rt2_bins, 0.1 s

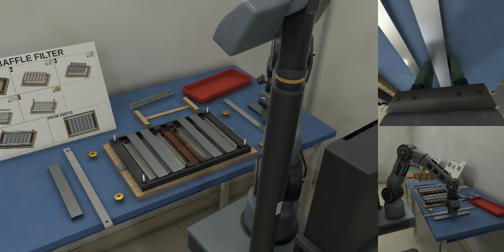R 365 -305 6, -1 0 -100, -9 -100 0, 39. Base. Camera -434 637 766, 67 -49 -56, -58 -81 1

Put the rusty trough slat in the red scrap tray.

0 128 128 143 128 128 128 156 128 128 128
